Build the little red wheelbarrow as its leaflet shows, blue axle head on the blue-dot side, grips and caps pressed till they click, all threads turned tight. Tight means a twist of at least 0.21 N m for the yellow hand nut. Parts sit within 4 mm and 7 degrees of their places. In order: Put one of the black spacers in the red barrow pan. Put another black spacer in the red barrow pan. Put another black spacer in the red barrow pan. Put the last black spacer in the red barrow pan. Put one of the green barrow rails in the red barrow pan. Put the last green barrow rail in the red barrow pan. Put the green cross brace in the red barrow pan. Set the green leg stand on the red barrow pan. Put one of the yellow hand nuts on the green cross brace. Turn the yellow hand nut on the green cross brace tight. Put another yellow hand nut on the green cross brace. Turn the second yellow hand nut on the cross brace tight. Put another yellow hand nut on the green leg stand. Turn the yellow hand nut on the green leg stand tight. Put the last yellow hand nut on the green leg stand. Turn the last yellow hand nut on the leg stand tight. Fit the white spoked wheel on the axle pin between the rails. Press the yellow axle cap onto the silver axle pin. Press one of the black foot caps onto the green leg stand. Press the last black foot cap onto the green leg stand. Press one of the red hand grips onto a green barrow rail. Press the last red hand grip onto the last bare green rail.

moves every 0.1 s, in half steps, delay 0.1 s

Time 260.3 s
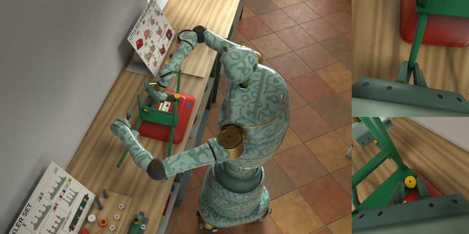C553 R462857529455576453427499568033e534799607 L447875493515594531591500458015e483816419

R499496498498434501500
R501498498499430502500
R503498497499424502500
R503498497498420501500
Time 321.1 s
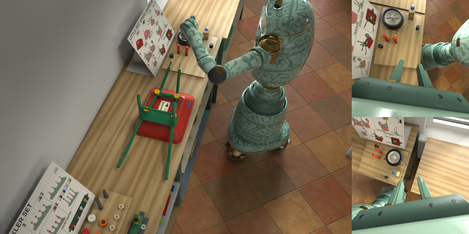C553 R561808737457590491480500598036e647783769 L530832629521587545592498461034e548803542

L536532623511512495500
L536534623512510497500
L538534622512510497500
L536532623510510497500
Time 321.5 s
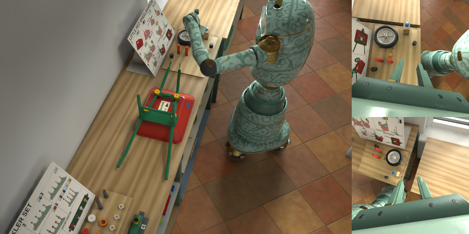C553 R561808737457590491480500598036e647782769 L538839655528583549588498453034e542809561

L536532623509510495500
L536532623512510497500
L536534623512510497500
L536536623512510497500
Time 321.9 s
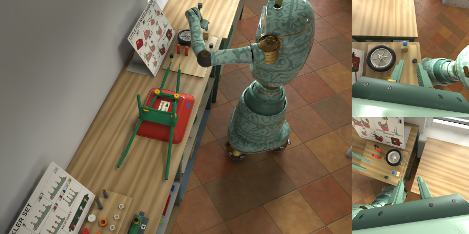C553 R561808737457590491480500598036e647782769 L545847682535578551584498446034e540815584

L534540615512508497500
L527554592510506497500
L519564565506504500500
L510558535
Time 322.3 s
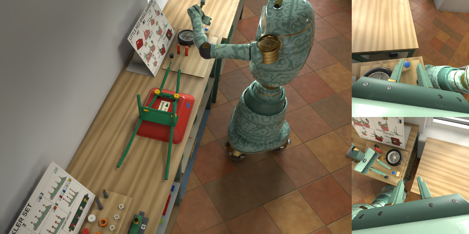C553 R561808737457590491480500598036e647783769 L551858701540575553581499441034e545822602

L503542512502500501500
L500522500
hold
hold
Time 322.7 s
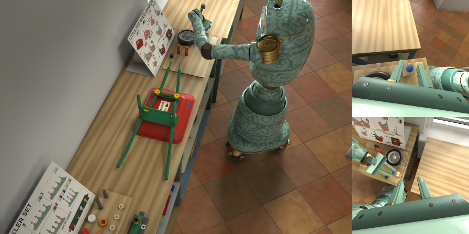C553 R561808737457590491480500598036e647783769 L552864703539574554581500441034e547825603

hold
R475524485495490506500 L501520498
R449552467491480511500 L503538497
R429572456487472514500 L501530498
R421578450486470517500 L502508499500500500466
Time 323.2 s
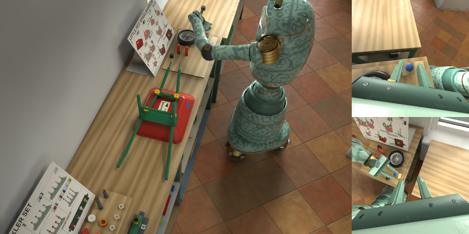C553 R553815733454587483470503595036e642786769 L552869702539574554581500441034e548828603

R420582449485468519500
R420580449485468521500 L502498499
R418582449484470523500
R418582449484470523500
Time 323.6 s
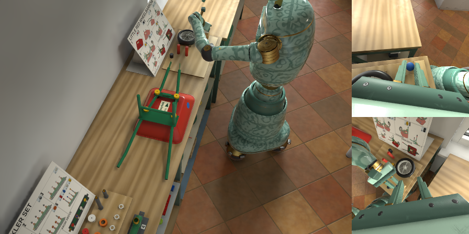C553 R536833722450579464448506585036e629795768 L552869702539574554581500441021e548828603

R420580449486472525500
R420582449487472527500
R423582452487474527500
R426584455486476525500 L500496500
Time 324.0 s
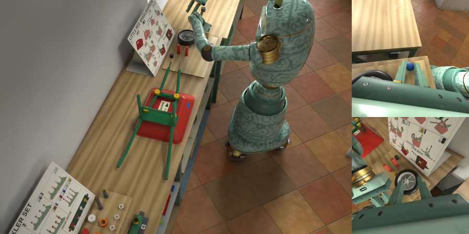C553 R518851712448566445430503571036e614810761 L552869702539574554581500441021e548828603

R444586465489482520500 L500474500
R467582479494490514500 L502452499
R486566489 L504440499
R497544497 L502440499
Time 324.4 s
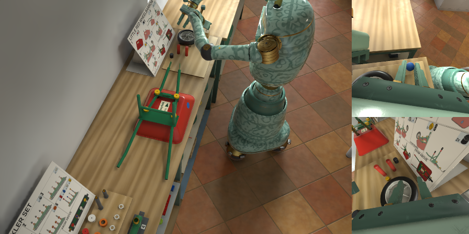C553 R508868706448556435422499562036e607825753 L552863702539574554581500441021e546823602

R500522500 L501438498
L500436494
L492426467500498500500
L481422435500494500500
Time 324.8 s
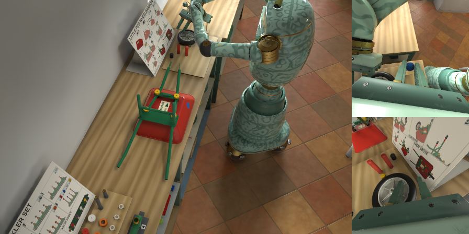C553 R508873706447556436422498562036e607827752 L552849701539574554581500441021e543816600

L472434404501492498500
L470452390501490498500
L468460384499490498500e492496390
L467462382499490498500
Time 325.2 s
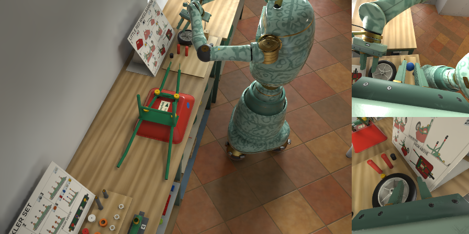C553 R508873706447556436422498562036e607827752 L545836681535574558585501448021e540812578

L467462381499490498500
L467462381500490500500
L465462383502492499500
L465462381501492498500
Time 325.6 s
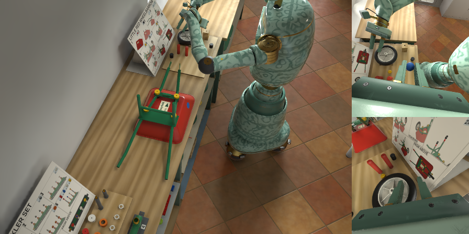C553 R508872706447556436422498562036e607827752 L538828656530573561589501455021e543810555

L467462381499490498500
L467460381499490498500
L467462382502490499500
L465462383502490499500
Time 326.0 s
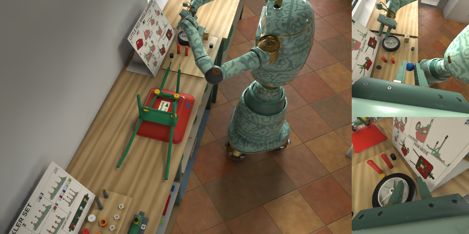C553 R508872706447556436422498562036e607827752 L531819631527572564592500461021e552806536

L465462381501490498500
L465462383501490498500
L471466396500490500500
L477472415500492500500
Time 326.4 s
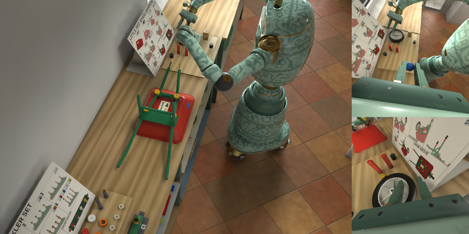C553 R508873706447556436422498562036e607827752 L523812606522571567595500469021e561802524

L486484452
L495496483
L499500498
hold
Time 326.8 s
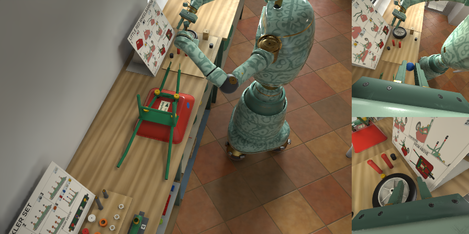C553 R508873706447556436422498562036e607827752 L521809597520571567596500471021e562801523

R500502500
R500516500
R499530498
R500524500
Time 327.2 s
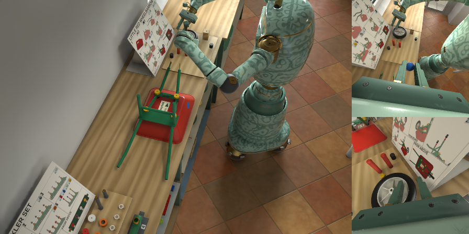C553 R507875706447556436422498562036e606829751 L521809597520571567596500471021e562801523

R500508500500500500464
hold
hold
R502498499
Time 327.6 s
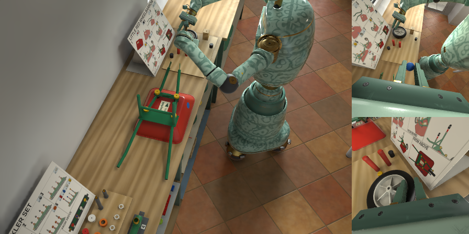C553 R507877706447556436422498562021e606829750 L521809597520571567596500471021e562801523

R502496499
R502480499e500484506
R502458499e501472512
R502434499e503462516
R502414499e504452520
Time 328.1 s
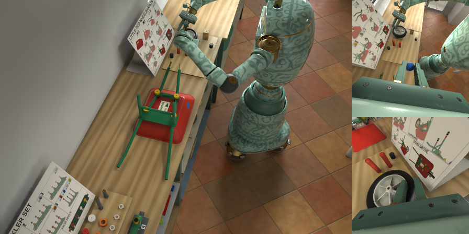C553 R507872705447556436422498562021e607824753 L521809597520571567596500471021e563801523

R502398499
R502388499
R502384499
R502382499
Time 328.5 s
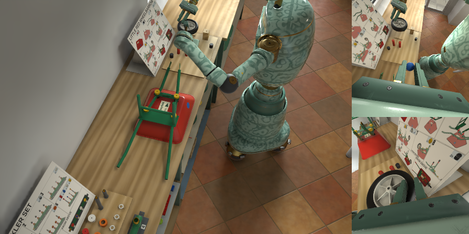C553 R508849705447556436422498563021e607812756 L521809597520571567596500471021e563801523

R502390499
R500396500
R502418499
R501440498
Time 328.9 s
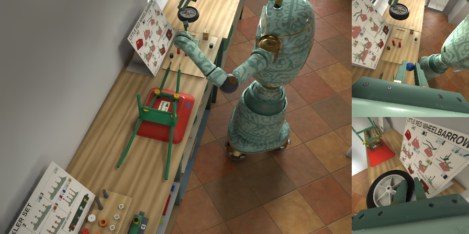C553 R508826705447555436422498563021e607802757 L521809597520571567596500471021e563801523

R499468498
R500488500
hold
hold
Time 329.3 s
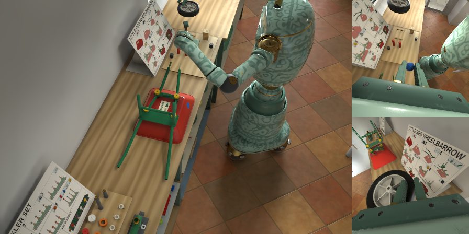C553 R508821705447555436422498562021e607800757 L521809597520571567596500471021e563801523

hold
B501500506
B502499516
B504499528
B506499539
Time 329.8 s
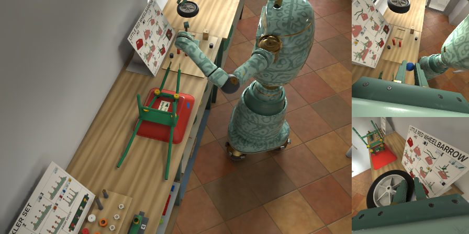C553 R505821701449555434420498560021e600800755 L521809594518571568597500475021e567801519

B507499549
B508498558
B510498565
B511498571
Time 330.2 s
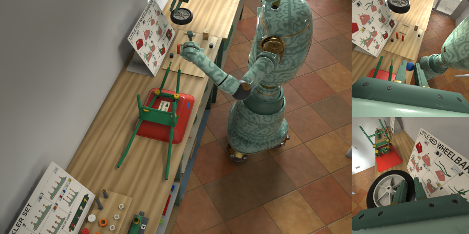C553 R493821678460555427412498547021e577800746 L526809575507571570599500490021e583801508

B511498575
B512498579
B512499579
B511499578
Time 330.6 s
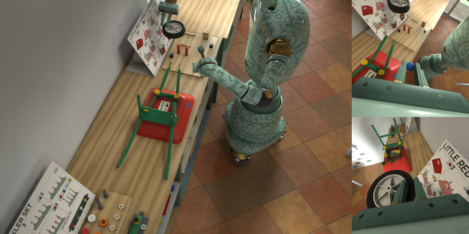C553 R481821643478555420403498526021e548800727 L537809549491571570599500513021e609801497

B511498575
B511498571
B510499564
B508499555
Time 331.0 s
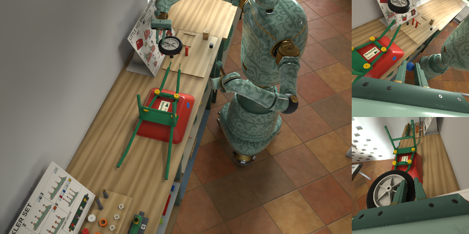C553 R479821607496555417400498504021e526800704 L553809528476571566594500534021e634801492

B506499546
B505499536
B504499524
B502499513
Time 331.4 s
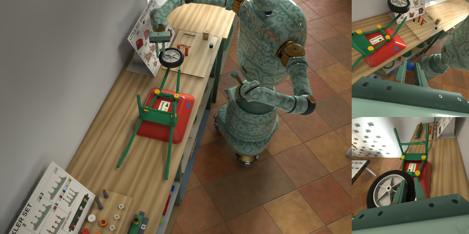C553 R481821586506555417400498491021e516800691 L565809517468571563589500546021e647801492

hold
hold
hold
hold
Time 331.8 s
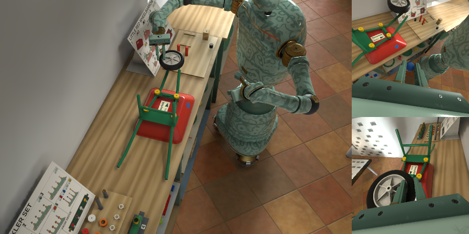C553 R481821584507555417401498490021e516800690 L566809516467571562588500547021e648801492

R517498528503516468500 L487516533486520523500
R532498559508530435500 L474534568470538546500
R539496576512538421500 L466544591461550559500
R542496577513540417500 L462548599457556567500
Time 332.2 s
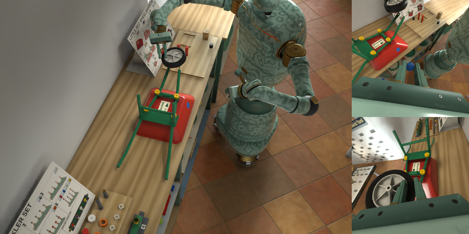C553 R485821591512555417404528505021e518800700 L562814525463572558593525528021e648804492

R543498575514538414500 L460552597453560566500
R543500575518538413500 L459554602449560567500
R541500575521538415500 L459552602448560563500
R544498577523538414500 L459550602445560562500
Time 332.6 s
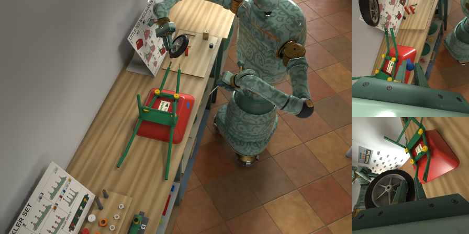C553 R494821607521553418443575534020e523800713 L553825546452571551570566473021e641810492

R542506573523538416500e533492557 L459550602441558561500
R537522562524534420500e528500544 L460552604441558561500
R521556523518524440500e508516512 L461550601438556558500
R506588484511514466500e489528484 L458550598437554554500
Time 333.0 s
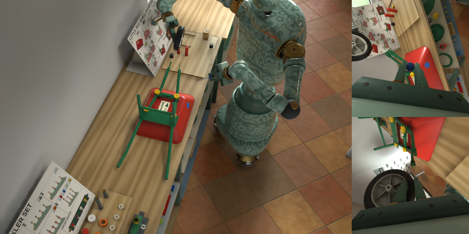C553 R502825621530551419504584554020e529801722 L544836568442568544516563424021e625815496

R494592464504506486500e477528465 L449542590443548546500
R491578463 L444532577454538536500
R493554471 L449516553473522522500
R497534482 L460504526
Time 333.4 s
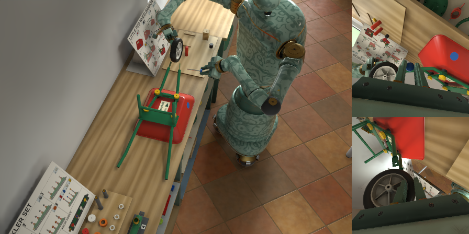C553 R500843614533550420515581557020e524806715 L533845586435565539474529408021e607816505

R500514492 L478500509
R501504498500500500500
L500498500
hold
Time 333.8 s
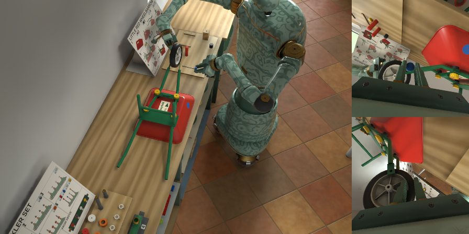C553 R500846612532550420515581557020e524807714 L529845588434564538473527408021e604816507

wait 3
L502498499
hold
hold
R495514483499496504500 L492498502499500502500
R490528465501492510500 L485498505
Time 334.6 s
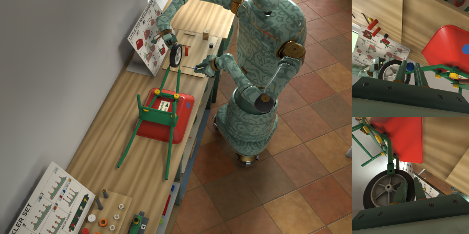C553 R499847611533551420513581557020e523808713 L529845588433564538473526408021e604816507

R489536457503490512500 L485498505
R491534461503492510500 L488498503
R496520478500496506500
hold
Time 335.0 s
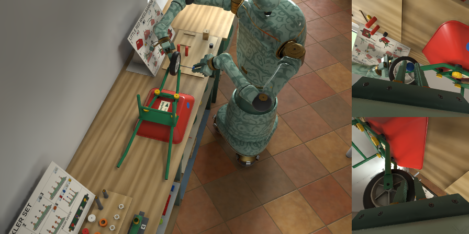C553 R497855603534554423505581559020e520810704 L526845589433564538472526407021e602816508

hold
hold
R500496500501498502500 L492500502
R500496500502498501500 L485500506
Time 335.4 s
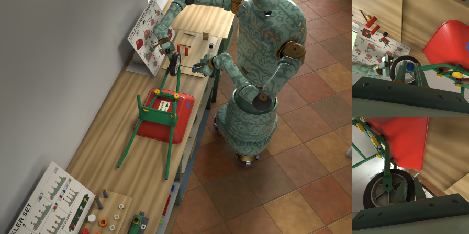C553 R497854603533555423504581559020e520810704 L525845589433564538473526407021e602816508

hold
R502498499500500500500
L502498499
hold
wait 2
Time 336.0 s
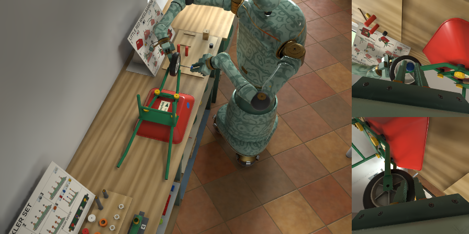C553 R497854603534556424503580560020e519810703 L524845589433564538473526407021e601816509

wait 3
R502500499 L481498506
R504500499500502500500 L460496512
L455498516
L458498514501498502500
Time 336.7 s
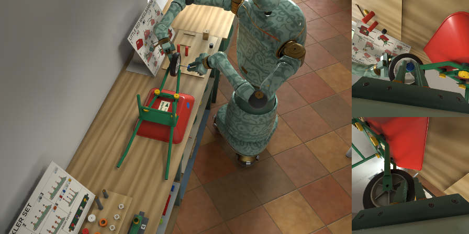C553 R497854603533556424504580560020e520810704 L517845591433564538473526407021e596816513

L470498511
L481496508
L491496505
hold
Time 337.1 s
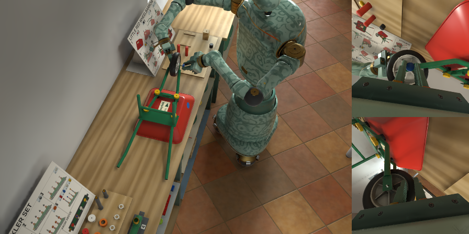C553 R497854603533556424504580560020e520810704 L512845593433564537474526407021e593815516

hold
L502498499
L502498499500502500511
hold
hold
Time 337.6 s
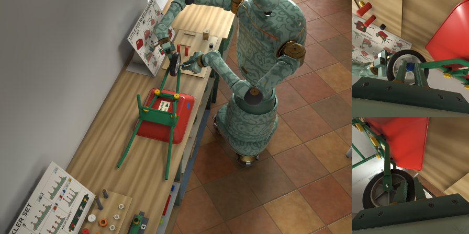C553 R497854603533556424504580560020e520810704 L512844593433564538473526407032e593815516

hold
L504500501
R501498502498500501500 L516504497
L525506493500500500468
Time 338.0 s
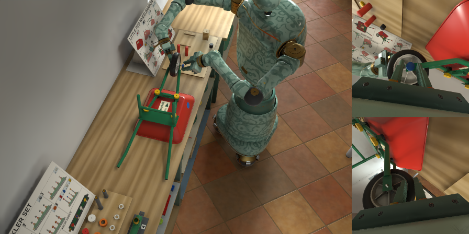C553 R497854603533556424503580560020e520810704 L513845593433564538473526407032e594816515

L519504494
hold
L502500499
L500498500
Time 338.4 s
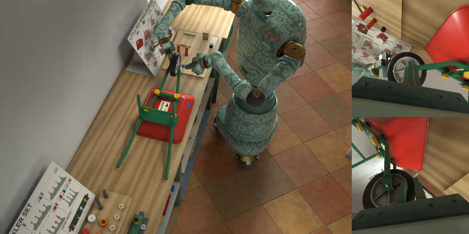C553 R497855603533555424503580560020e520810704 L515846592433564538473526407000e595816514

L496498501
L491498505
L487498506
R502498499500500500516 L487498504
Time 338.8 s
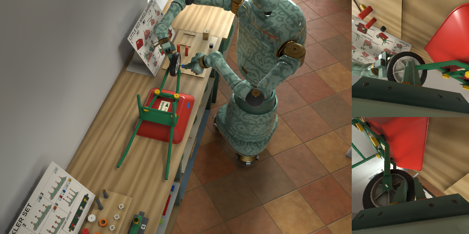C553 R497854603533556424503580560020e520810704 L513845592433564538473526407000e594816515

R502498499 L492498502
hold
hold
R495500504
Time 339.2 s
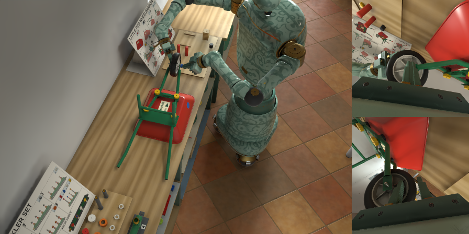C553 R497854603533556424503580560036e520810704 L512845593433564538473526407000e594816516

R466500518
R442498538500500500494
R469498572499498502500
R515500602498494509500 L501500502
